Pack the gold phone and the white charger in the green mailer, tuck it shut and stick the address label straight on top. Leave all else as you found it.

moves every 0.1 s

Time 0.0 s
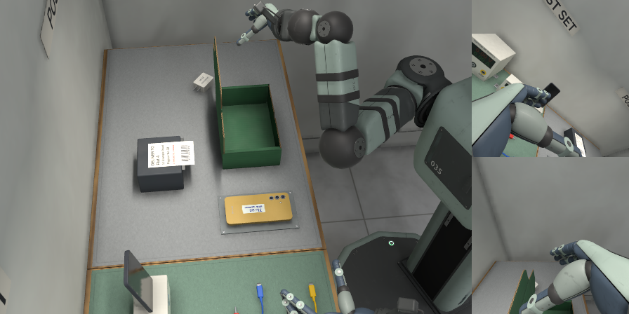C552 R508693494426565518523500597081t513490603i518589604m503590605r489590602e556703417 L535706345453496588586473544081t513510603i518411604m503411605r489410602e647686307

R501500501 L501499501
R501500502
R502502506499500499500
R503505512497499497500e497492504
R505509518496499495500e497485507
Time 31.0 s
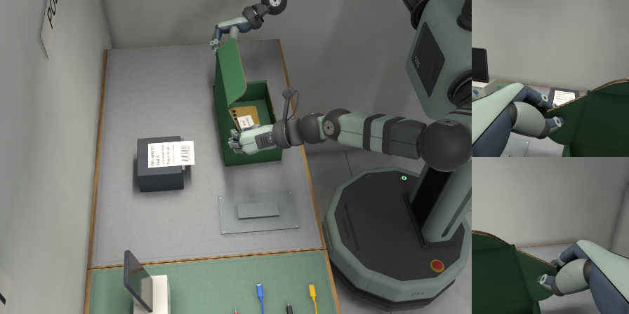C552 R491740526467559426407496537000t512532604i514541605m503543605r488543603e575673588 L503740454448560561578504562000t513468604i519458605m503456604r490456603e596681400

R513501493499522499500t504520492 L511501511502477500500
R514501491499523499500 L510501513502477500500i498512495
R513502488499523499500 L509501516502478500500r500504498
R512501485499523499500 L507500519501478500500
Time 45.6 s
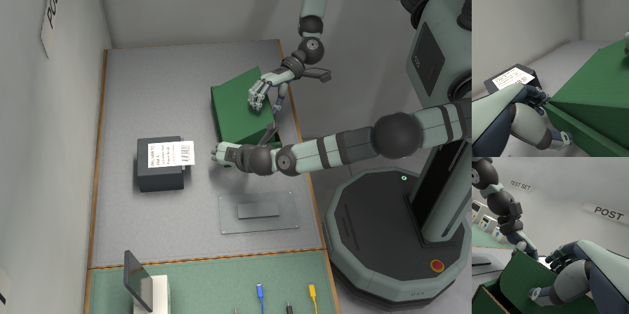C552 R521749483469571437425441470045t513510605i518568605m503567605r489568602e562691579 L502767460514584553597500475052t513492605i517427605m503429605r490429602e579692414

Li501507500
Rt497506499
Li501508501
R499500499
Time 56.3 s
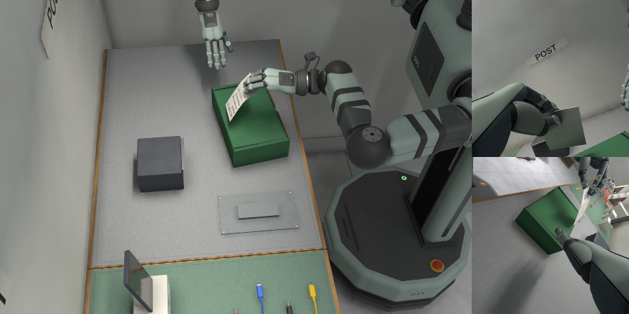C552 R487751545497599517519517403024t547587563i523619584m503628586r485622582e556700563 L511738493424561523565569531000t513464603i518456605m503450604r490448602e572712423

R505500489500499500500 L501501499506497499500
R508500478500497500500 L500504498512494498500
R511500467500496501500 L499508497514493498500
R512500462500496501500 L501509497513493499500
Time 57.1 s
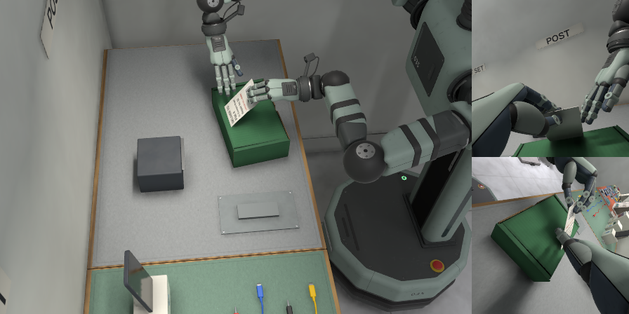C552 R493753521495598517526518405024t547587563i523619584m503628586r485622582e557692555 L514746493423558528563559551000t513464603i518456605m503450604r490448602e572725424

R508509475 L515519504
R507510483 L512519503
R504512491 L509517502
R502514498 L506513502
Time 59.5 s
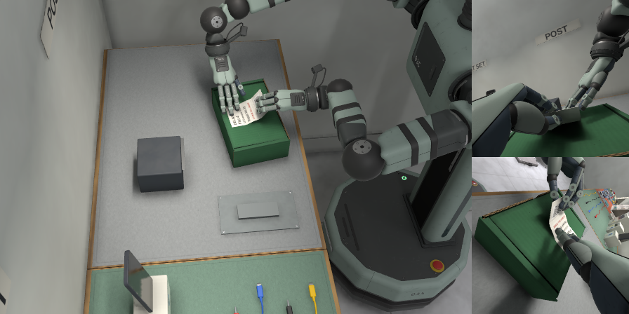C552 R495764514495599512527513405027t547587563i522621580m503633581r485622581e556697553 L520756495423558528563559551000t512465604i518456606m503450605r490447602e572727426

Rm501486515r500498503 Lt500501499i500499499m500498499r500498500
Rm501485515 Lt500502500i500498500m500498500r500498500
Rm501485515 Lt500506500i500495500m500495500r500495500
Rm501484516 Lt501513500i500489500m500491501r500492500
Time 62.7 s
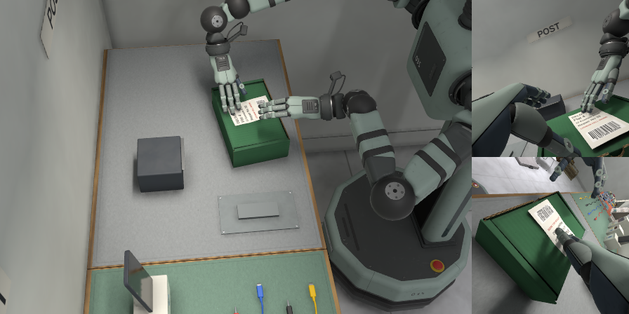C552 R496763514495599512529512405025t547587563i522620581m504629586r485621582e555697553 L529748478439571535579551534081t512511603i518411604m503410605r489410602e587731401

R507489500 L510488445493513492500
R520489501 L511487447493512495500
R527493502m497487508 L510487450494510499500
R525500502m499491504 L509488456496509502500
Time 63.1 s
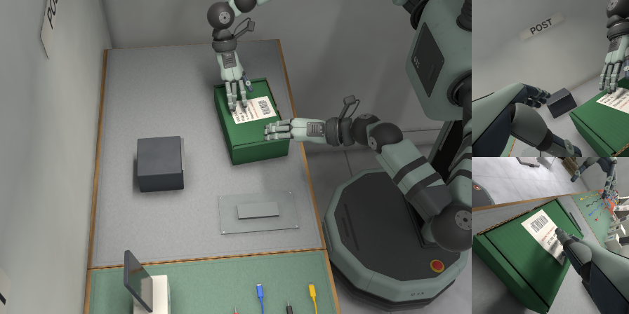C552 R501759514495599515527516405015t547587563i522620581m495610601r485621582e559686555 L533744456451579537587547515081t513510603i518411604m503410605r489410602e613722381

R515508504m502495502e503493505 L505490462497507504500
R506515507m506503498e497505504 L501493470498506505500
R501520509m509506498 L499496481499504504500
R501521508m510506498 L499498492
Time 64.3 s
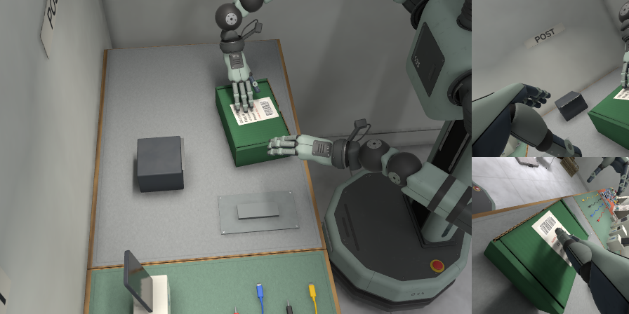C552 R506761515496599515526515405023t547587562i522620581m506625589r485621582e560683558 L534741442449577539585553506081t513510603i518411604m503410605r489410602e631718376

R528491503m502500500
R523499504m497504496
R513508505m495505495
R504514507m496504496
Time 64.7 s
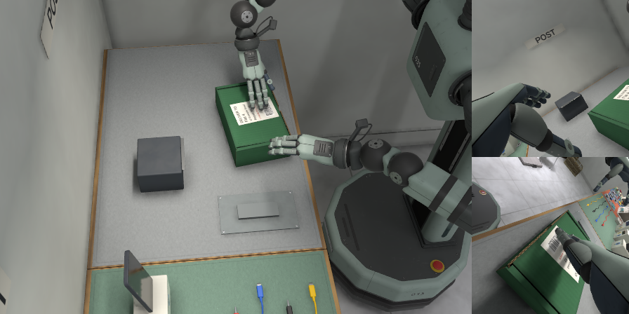C552 R514761517495598517526518405024t547587562i522620581m506627588r485621582e564675560 L534740442449577539584553506081t513510603i518411604m503410605r489410602e632718376

R500515508
R499512507m498500500
R500510505m498499502
Rm498497504
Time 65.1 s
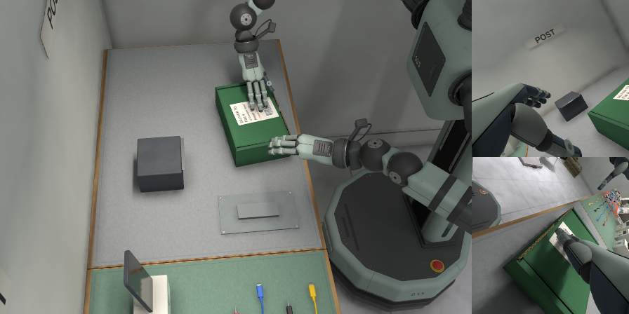C552 R514764519495599515527516405027t547587562i522621580m505634579r484623580e563678562 L534740442449577539584553506081t513510603i518411604m503410605r489410602e631718376

Ri500499501m498496506r501499502
Rm498494507
R501499502m498493509r501497504
R501488503r501496504
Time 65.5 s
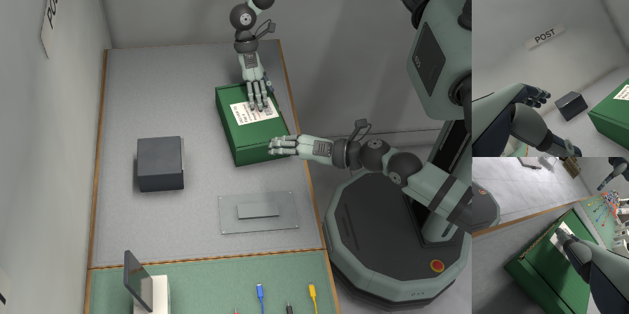C552 R514764519495599514527515405027t547587562i522621580m504633580r485623580e563678562 L534741442449577539585553506081t513510603i518411604m503410605r489410602e631718376

R500476510503500500500m498491510
R498466520m499493507r500499500
R497464531m501500500r500501499
R495468538m501503497
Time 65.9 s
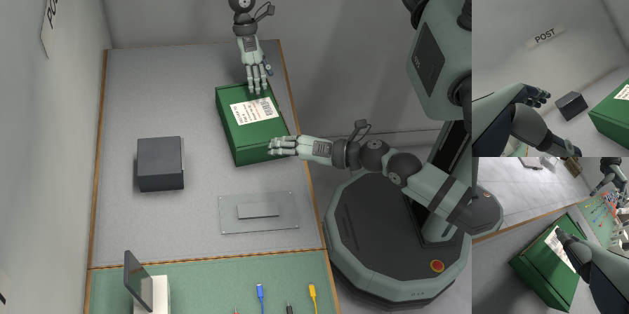C552 R513752526495599516527517405023t547587562i522620581m503625589r486621583e567672566 L534741442449577539585553506081t513510603i518411604m503410605r489410602e631718376

R494474542m501504497
R493479543
R494482541
R494487537
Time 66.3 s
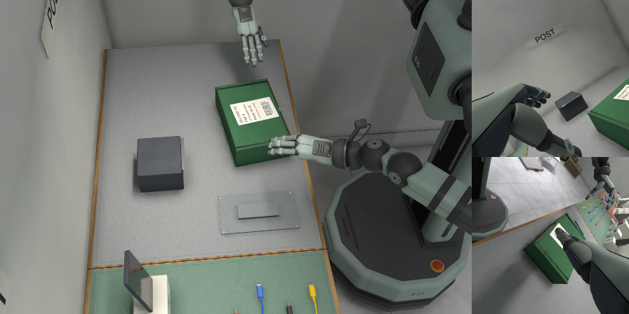C552 R510743543495599517527517405025t547587562i522620581m504629586r486621582e571670573 L534741442449577539585553506081t513510603i518411604m503410605r489410602e631718376

R495490531
R497493524
R498495516
hold
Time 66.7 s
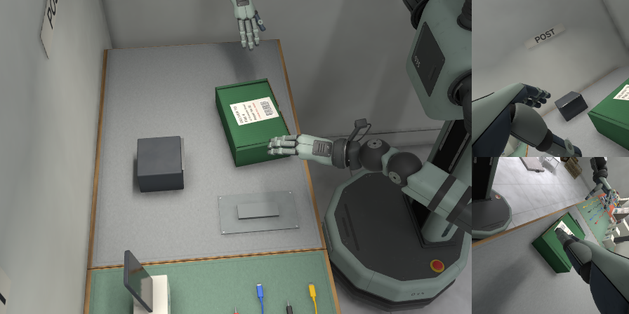C552 R508740554495599517527517405025t547587562i522620581m504629586r486621582e571671577 L534741442449577539585553506081t513510603i518411604m503410605r489410602e631718376

R501499502
hold
hold
hold
hold
R502500500
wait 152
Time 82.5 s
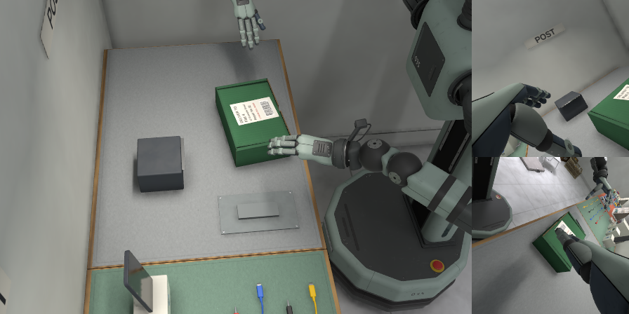C552 R508740554495598517527517405025t547587562i522620581m504629586r486621582e571671577 L534741442449577539585553506081t513510603i518411604m503410605r489410602e631718376

R508501494500504500500
R514503486500509500500
R519504480500512500500
R520505478500514500500
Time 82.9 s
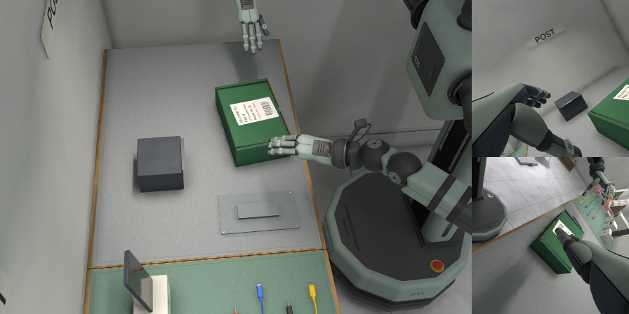C552 R513741549497598517517517403025t547587562i522620581m504629586r486621582e575666577 L534741442449577539585553506081t513510603i518411604m503410605r489410602e631718376

R520506477500514500500e512489504
R519507478500514500500
R518507478500514500500
R517507478500515500500
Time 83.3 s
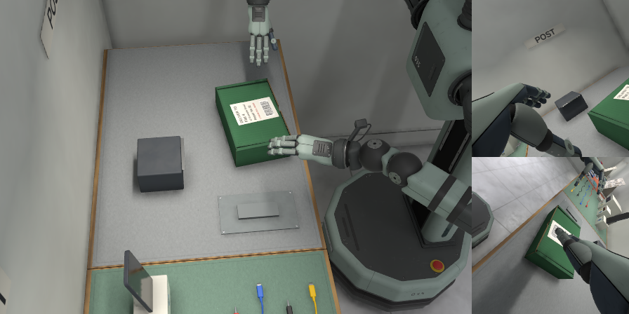C552 R520744540501598518496518402025t547587562i522620581m504629586r486621582e580662578 L534741442449577539585553506081t513510603i518411604m503410605r489410602e631718376

R517507478500515500500
R516507478500514500500
R516508478500514500500
R515508478500514500500
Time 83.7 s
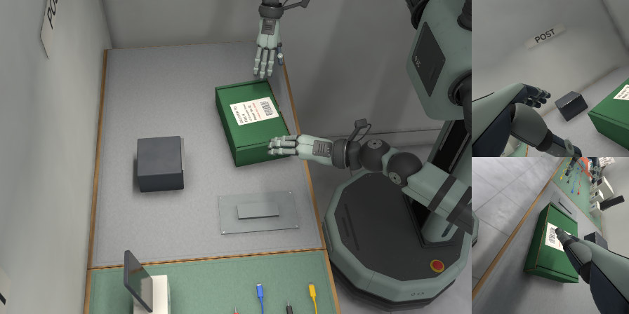C552 R527748531505598517476518405025t547587562i522620581m504629586r486621582e582659577 L534741442449577539585553506081t513510603i518411604m503410605r489410602e631718376

R515509478500514500500
R515510479500514501500
R515511479499514501500
R514512480499514500500
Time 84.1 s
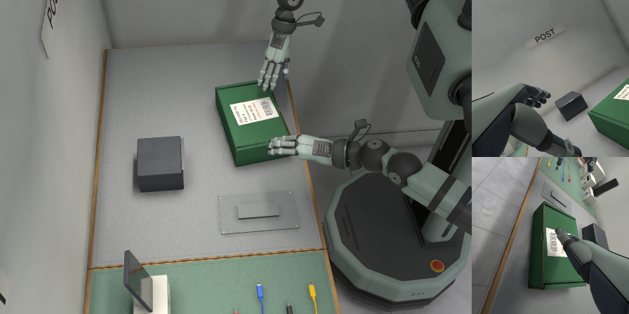C552 R533752521507598516456517412025t547587562i522620581m504629586r486621582e582658573 L534741442449577539585553506081t513510603i518411604m503410605r489410602e631718376

R512514481500514499500
R511515483500513500500
R509515488500510500500
R506514493500506500500
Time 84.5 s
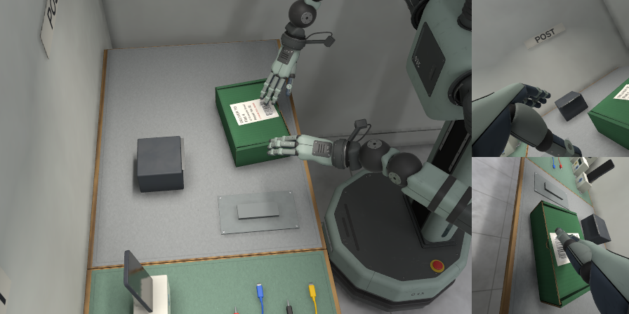C552 R537758514511598514441518421025t547587562i522620581m504629586r486621582e580658567 L534741442449577539585553506081t513510603i518411604m503410605r489410602e631718376

R504512498500503500500
R503510501
R504509502500502500500
R505509502500504500500m500498502
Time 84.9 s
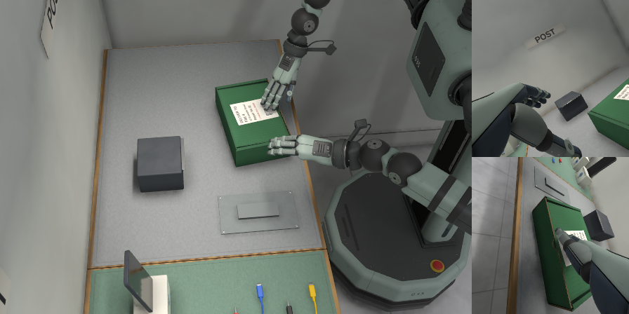C552 R538763513511598514438517423025t547587562i522620581m504630584r486621582e577660565 L534741442449577539585553506081t513510603i518411604m503410605r489410602e631718376

R506509502500505500500m500498502
R506510502500504499500m500497503
R505510502501503499500m500496505
R504509503502501498500i500499501m500495505r500499501
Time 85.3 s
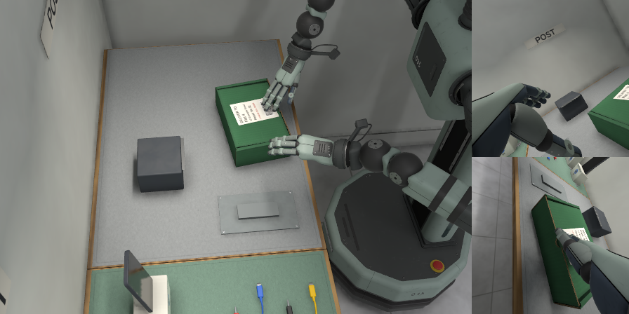C552 R540765513509599511433514427027t547587562i522621581m504634579r485623580e577660565 L534740442449577539584553506081t513510603i518411604m503410605r489410602e631718376

R503508504i500499501m500496505
Rm500494507r500498503
Ri500499502m500493509r500498503
R502506503m500492510r500497504
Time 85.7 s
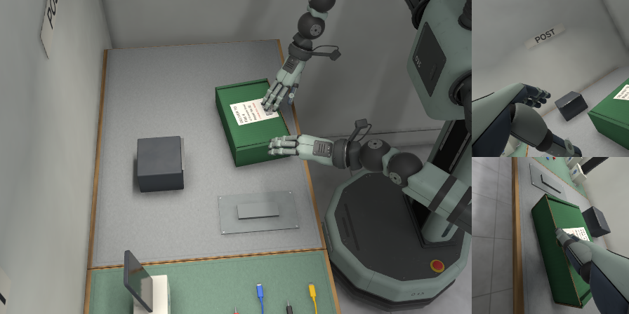C552 R540765513508599510433513427028t547587562i522622580m504634578r485624579e577661566 L534741442449577539584553506081t513510603i518411604m503410605r489410602e631718376

Rm500492511
Rm500491511
Rm500491512
Ri501499502m500490512r500496504
hold
Ri500498502m499488514r500495505
Ri500496504m499488514
Ri500499501m499487514r499495505
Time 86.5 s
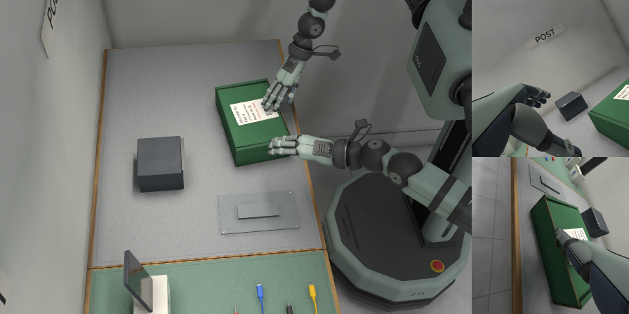C552 R540765513508599509433512427026t547587562i522619583m504632581r485622582e577661566 L534740442449577539584553506081t513510603i518411604m503410605r489410602e631718376

Ri500500499m500487514r500495505
Rm500487514r500497504
Ri501501498m500486514
Ri501501497
Ri501501497m500485514
Ri500501497m500485515
Ri500501496m500483515
Rm500482516r500498502
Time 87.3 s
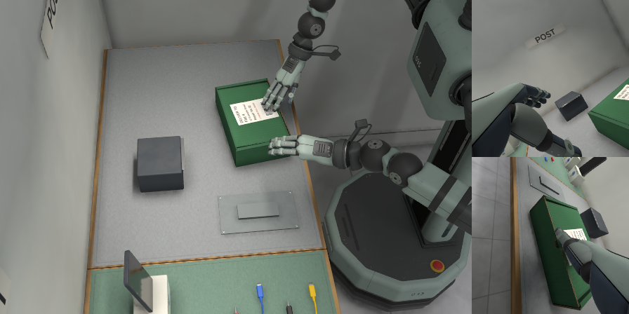C552 R540765513507599509433511426025t547587562i522620583m504631583r485621583e577661566 L534740442449577539584553506081t513510603i518411604m503410605r489410602e631718376

Ri500501496
Ri500501499
Ri500501500r500499501
Ri500501501
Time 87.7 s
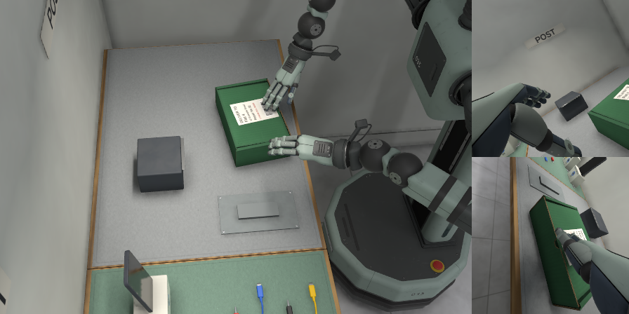C552 R539765512507599509433511426026t547587562i523621580m504631583r485621583e577660566 L534741442449577539584553506081t513510603i518411604m503410605r489410602e631718376

Ri500500501
Rm499482516r500499501
Ri500499501m499482517
Rm499481517r500499500
Rr501500500
Rm500480518r500500501
Rm500479518r500499501
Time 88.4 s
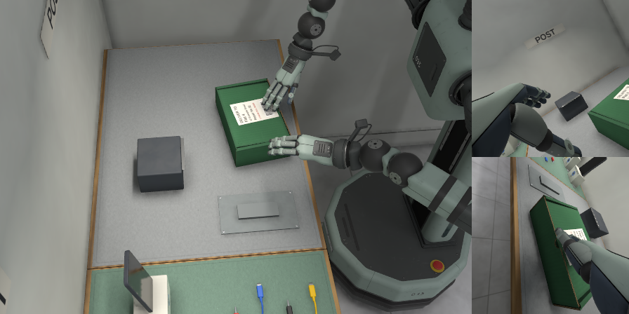C552 R540765513507599509433511426026t547587562i523621581m504631583r485621582e577660566 L534740442449577539584553506081t513510603i518411604m503410605r489410602e631718376

Rm500479519r500499500
Rm500478519r500499500
hold
Rm500477519r500499502
hold
Rm499476520r500499501
Rr500501499
hold
Rm500476520
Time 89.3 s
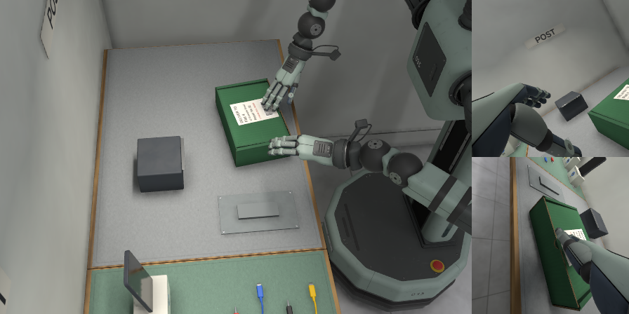C552 R539765512507599509433511426025t547587562i523621581m504630584r485622582e577660566 L534740442449577539584553506081t513510603i518411604m503410605r489410602e631718376

hold
Rm500475520
hold
hold
hold
hold
Rm500475520
Rm500474520
hold
hold
hold
hold
Rm500474519
hold
hold
hold
Rm500474519
hold
hold
hold
hold
hold
Rm499474520
hold
hold
hold
Rm500474520
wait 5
Rm500473520
hold
hold
R503503504
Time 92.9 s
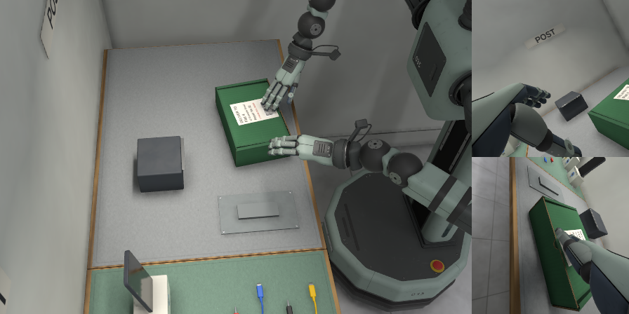C552 R539764512507599508433511426025t547587562i523621581m504629586r485622582e577660566 L534740442449577539584553506081t513510603i518411604m503410605r489410602e631718376

R501496502
R500491501
R498490500
R482493496m499486508
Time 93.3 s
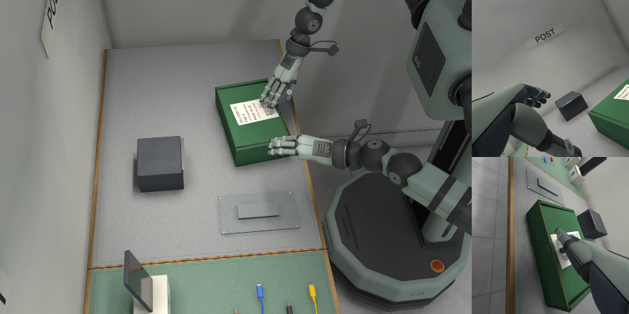C552 R538760511510599511434515427015t547587562i523621581m504609602r485622582e579658565 L534741442449577539585553506081t513510603i518411604m503410605r489410602e631718376

R468498491m499495503
R473504492m499503499
R489509498m499507497e489511495
R501515504m499508495
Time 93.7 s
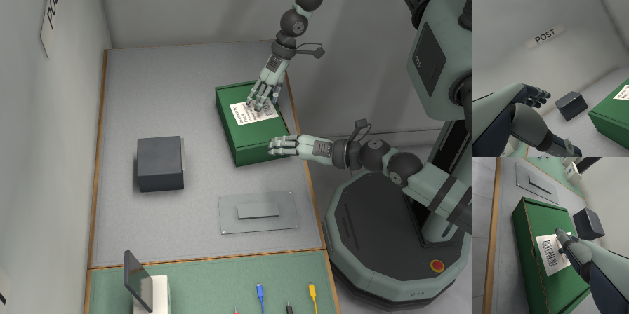C552 R529760508510599511434515427016t547587562i523621581m504612601r485622582e575661561 L534740442449577539584553506081t513510603i518411604m503410605r489410602e631718376

R505520506m499506496
R505522506m499504497
R503521505m499500500
R502518504m499499501
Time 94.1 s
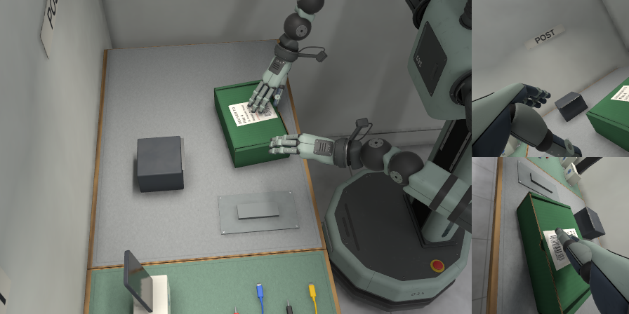C552 R530764510507599509433511427024t547587562i523621581m503628586r485622582e574663563 L535740443449577539584553506081t513510603i518411604m503410605r489410602e631718376

R502514504m499496505
R502511503m499493507
hold
Rm500492509
Rm500491510
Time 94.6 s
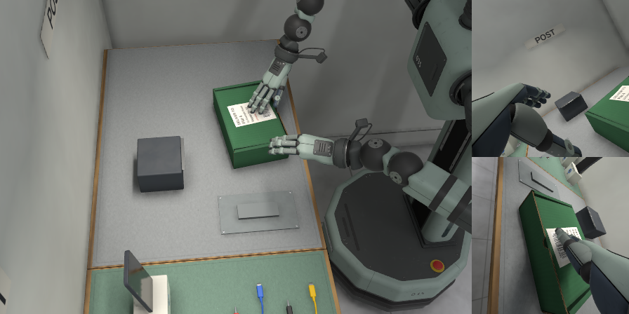C552 R530765510507599509433511427026t547587562i523621581m503632582r485623581e573664563 L534740442449577539584553506081t513510603i518411604m503410605r489410602e631718376

Rr500499501
R501507502
R499501500m500490511
R497494497m500490511r500498502
R496489497m500489511r500499501
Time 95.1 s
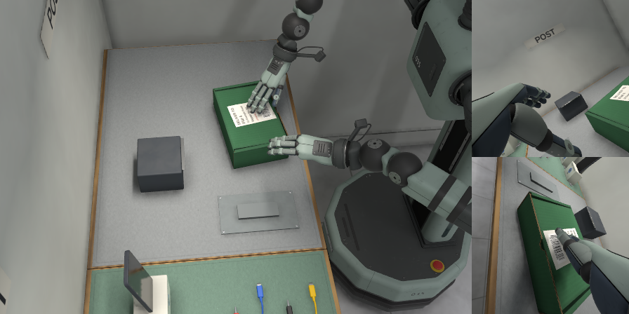C552 R529762509509599510433514427023t547587562i523621581m504626589r485621582e574663562 L534741442449577539585553506081t513510603i518411604m503410605r489410602e631718376

R495487497m500492508
R482490494m500494506r500501499
R470494490m500501500
R476502493m500506495
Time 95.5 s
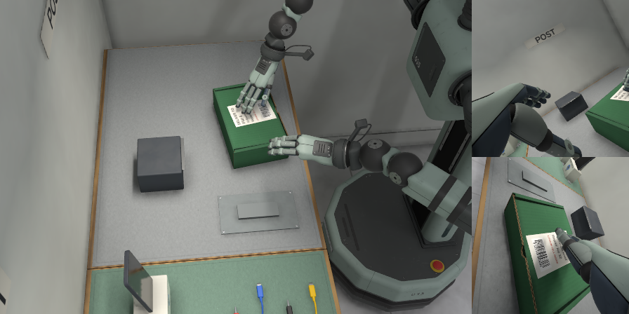C552 R521759506512599513434517427021t547587562i523621581m504622593r485622582e573664558 L534740442449577539584553506081t513510603i518411604m503410605r489410602e631718376

R492507498m500506494
R502511503
R506513505m500503497
R506515506m500501498
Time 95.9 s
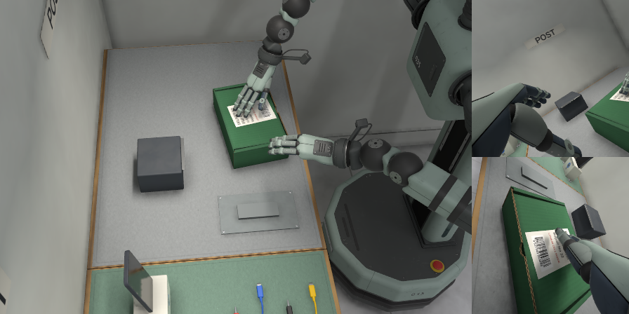C552 R521763506510599512434516427026t547587562i523621581m503631583r485622582e571666557 L534740442449577539584553506081t513510603i518411604m503410605r489410602e631718376

R504515505m500501498
R503513504
Rm500498503
Rr500498503
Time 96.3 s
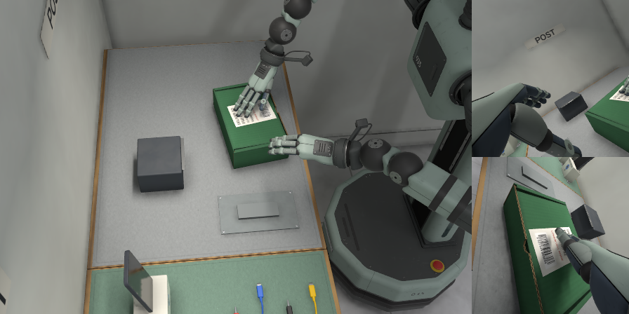C552 R521765507508599510433512427028t547587562i523621580m503634579r485624579e570667559 L534740442449577539584553506081t513510603i518411604m503410605r489410602e631718376

Rm501496505
Ri500499502m501495506
Rm500494506r500496504
Rm500494506
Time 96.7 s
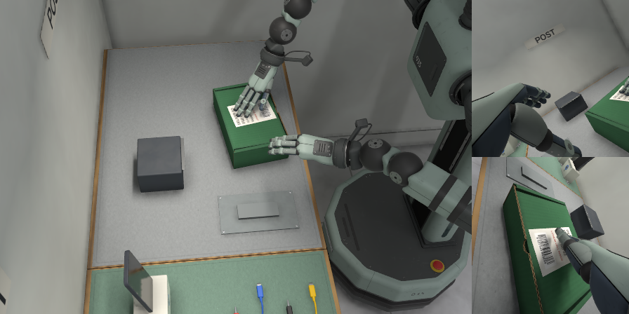C552 R521764507507599509433512426027t547587562i523621581m504633581r486623580e570667559 L534740442449577539584553506081t513510603i518411604m503410605r489410602e631718376

R502507502m500494506
R500501500m500494506r499497504
R498494498i499499501m500494506
R498489498i500501498m500494505r499497503
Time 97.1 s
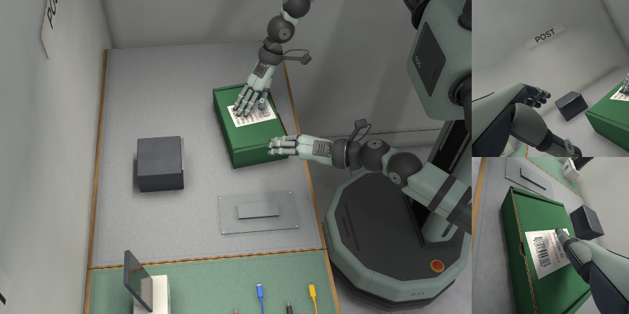C552 R520762506509599511434514427024t547587562i522620582m504628587r485620584e571666558 L534741442449577539585553506081t513510603i518411604m503410605r489410602e631718376

R499485499i500501498r500500499
R502478506i500500499m500499499r500502498
R504472516501499499500m500502498
R507470529m500503498
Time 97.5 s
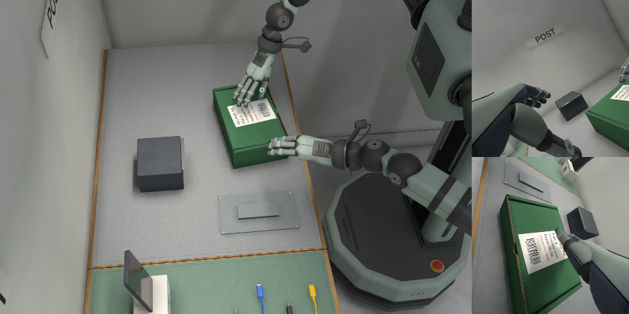C552 R521753510511599513435517426024t547587562i522620581m504627587r485622582e575662560 L534741442449577539584553506081t513510603i518411604m503410605r489410602e631718376

R510473540500498500500r500500499
R511476546500497500500r501500500
R511480548
R510484547500498500500e521495534
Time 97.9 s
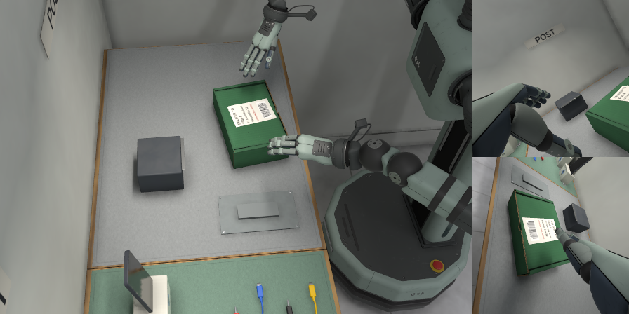C552 R525744528511599513436517425024t547587562i522620581m504629586r485622582e585656573 L534740442449577539585553506081t513510603i518411604m503410605r489410602e631718376

R509487545500498500500e520498531
R508490540500498499500r500500499e517500525
R507492534
R506494527501499500500r500500499
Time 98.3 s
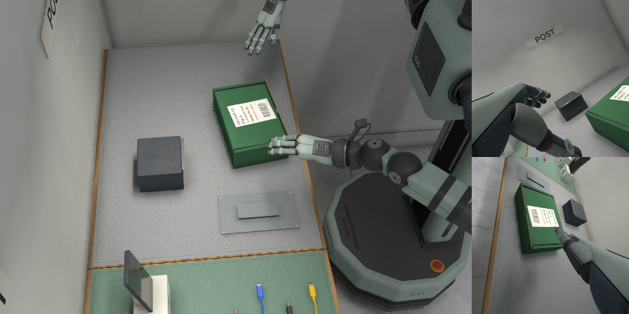C552 R528740544511599513438517423024t547587562i522620581m504629586r485622581e593655585 L534741442449577539585553506081t513510603i518411604m503410605r489410602e631718376

R505496521501499500500
R503498511
R501499504r500500501
hold
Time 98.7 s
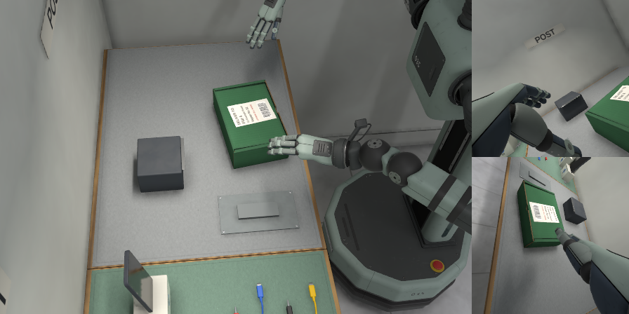C552 R528739548511598514439518423024t547587562i522620581m504629586r485622581e595655587 L534741442449577539585553506081t513510603i518411604m503410605r489410602e631718376

hold
hold
hold
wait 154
R503504489
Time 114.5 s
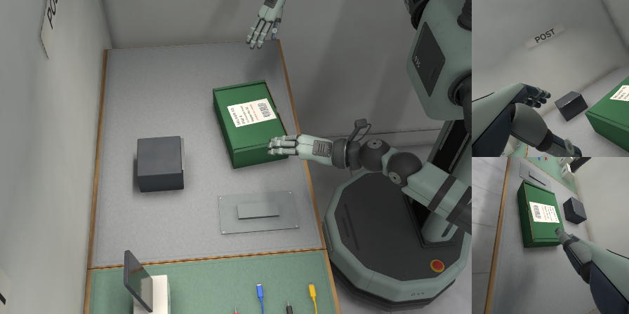C552 R528739548511598514439518423024t547587562i522620581m504629586r486622582e595655587 L534741442449577539585553506081t513510603i518411604m503410605r489410602e631718376

R506509475
R508515464
R508518459
R509522458500501500500
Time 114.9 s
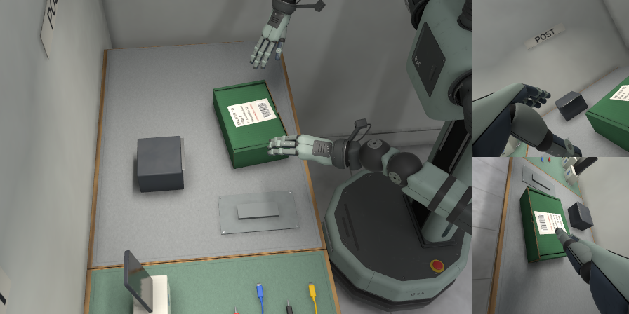C552 R531746533511598514439518423024t547587562i522620581m504629586r486622582e590655581 L534741442449577539585553506081t513510603i518411604m503410605r489410602e631718376

R509524460499502500500
R508525466499502501500
R507525474
R505524484500501500500
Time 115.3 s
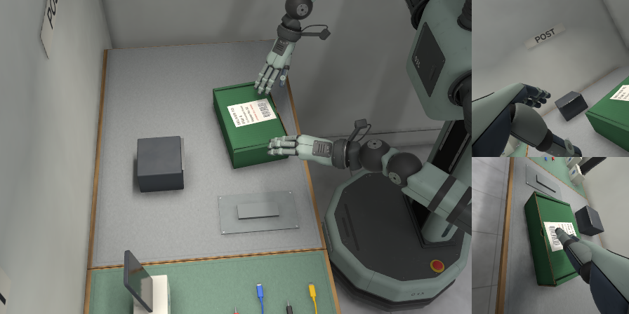C552 R534757519511598514437518424024t547587562i522620581m504629586r486622582e582657571 L534741442449577539585553506081t513510603i518411604m503410605r489410602e631718376

R503521491
R503517499
R504515503
R505515506
